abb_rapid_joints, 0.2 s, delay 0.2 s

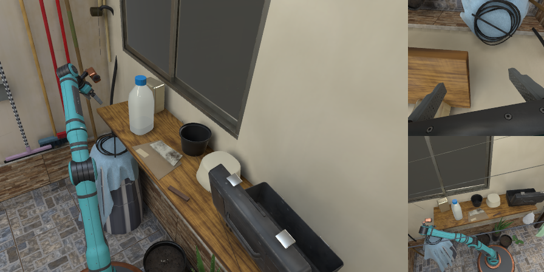R joints -30 24 40 -32 106 47, 796 294 1246, 34 -40 -85, 52 84 -18, 110. Camera -569 -416 2133, 80 2 -60, 11 -99 11
MoveAbsJ [-30.1,24.1,40.3,-32.3,106.4,47.2], vmax, fine, tool0;
g_MoveTo 110.0;

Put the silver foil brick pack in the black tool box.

MoveAbsJ [-25.0,29.4,33.7,-46.3,100.3,53.0], vmax, fine, tool0;
